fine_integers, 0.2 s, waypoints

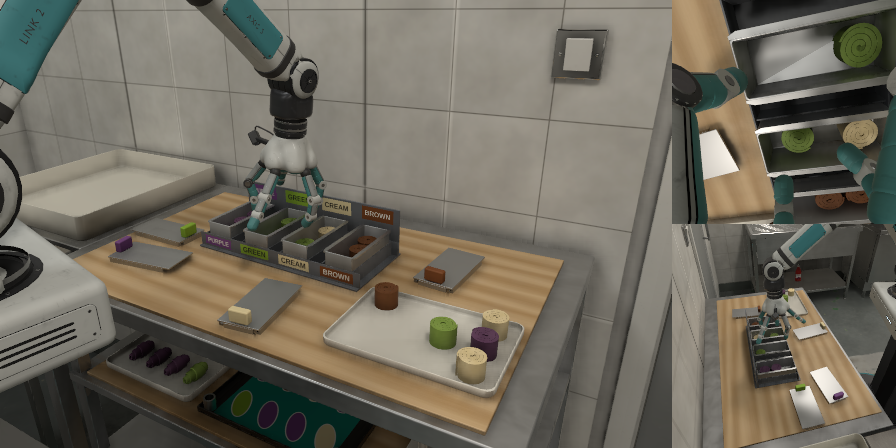R 596 121 112, -5 10 -99, 61 -79 -11, 95, tips 0 -55 147, 113 -37 129, 32 45 147, -32 44 146, -111 -36 131. Base. Camera -31 -641 492, 65 65 -39, 70 -71 -2
59633,12141,11184,-28667,-9732,154,9467,0,-5547,14677,11253,-3676,12944,3244,4508,14668,-3240,4443,14641,-11126,-3616,13069,0,0,0

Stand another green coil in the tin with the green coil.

59516,12262,10672,-29022,-8031,373,9531,0,-5516,14675,11240,-3620,12900,3241,4556,14669,-3250,4405,14641,-11294,-3664,12899,2,14,5
